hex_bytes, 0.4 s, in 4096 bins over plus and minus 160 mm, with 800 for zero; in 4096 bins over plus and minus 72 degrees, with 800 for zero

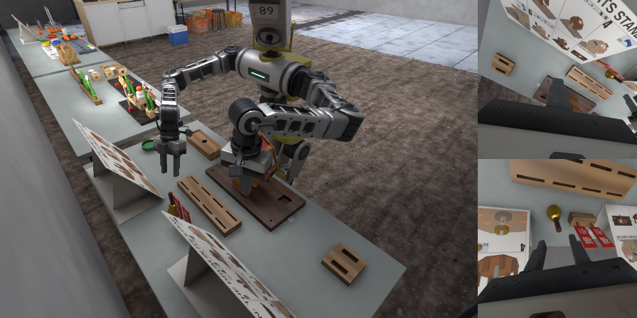R -257 618 692, -8 93 -36, 89 -9 -45, 45. L 12 468 455, 0 100 1, -87 0 48, 0. Base. Camera 800, -1 63 78, 100 1 0

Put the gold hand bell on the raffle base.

7808259F07EA7B269897A800800800800800800FF3800800800
